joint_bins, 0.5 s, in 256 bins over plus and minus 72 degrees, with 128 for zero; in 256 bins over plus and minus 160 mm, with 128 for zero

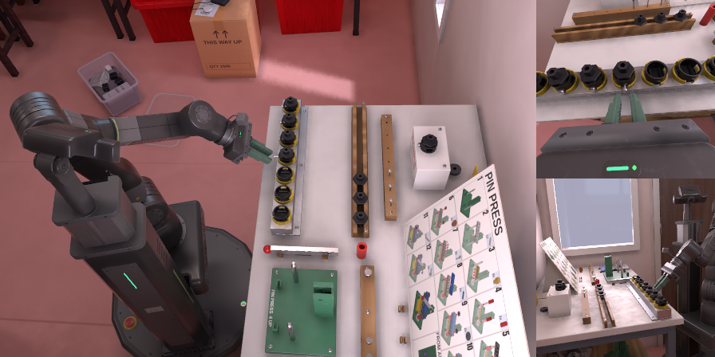R joints 65 -6 125 -53 33 76, 83 -371 48, -15 -70 -70, -98 22 0, 16. Torso joints 177. Base. Camera -758 -384 1155, 57 1 -82, -13 -99 -11

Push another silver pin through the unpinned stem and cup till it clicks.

128 128 128 128 128 128 0 128 128 128 128
